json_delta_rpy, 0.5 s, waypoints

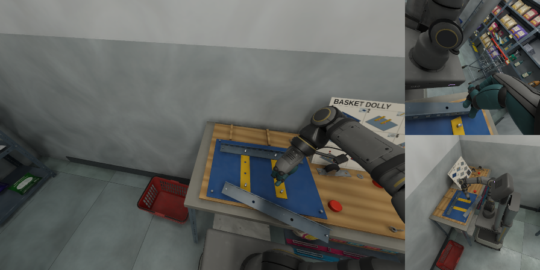R 303 -8 1056, -2 3 -100, -61 79 4, 0, tips 28 59 89, 17 33 101, 3 23 93. Base. Head 11 45. Camera 19 174 1496, 69 14 -71, 19 -98 0

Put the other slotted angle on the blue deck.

{"arm": {"position": {"x": 13.5, "y": -2.6, "z": -40.9}, "rotation": {"roll": -1.9, "pitch": -1.4, "yaw": 31.1}, "thumb": {"thumb_x": -6.3, "thumb_y": 17.2, "thumb_z": -14.0}, "index": {"index_x": -5.0, "index_y": -15.8, "index_z": -11.1}, "middle": {"middle_x": -0.3, "middle_y": -1.3, "middle_z": -0.6}}, "base": {"forward": 0.0, "left": 0.1, "turn_left": 0.0}}
